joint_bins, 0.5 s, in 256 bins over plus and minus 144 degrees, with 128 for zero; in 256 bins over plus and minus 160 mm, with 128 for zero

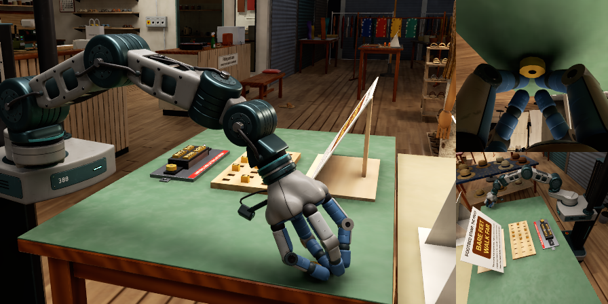R joints 34 -36 60 54 1 30 -44, 868 -80 25, 57 0 -82, 58 71 41, 18, tips 0 -18 157, 18 0 158, 0 18 158, -19 0 158. Torso joints 577. Base. Camera 1077 -753 400, -49 83 -27, 86 51 0

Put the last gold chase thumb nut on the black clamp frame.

139 114 116 151 130 117 130 28 128 128 128 128 128 128 128 128 128 128 128 128 128 128 128 128
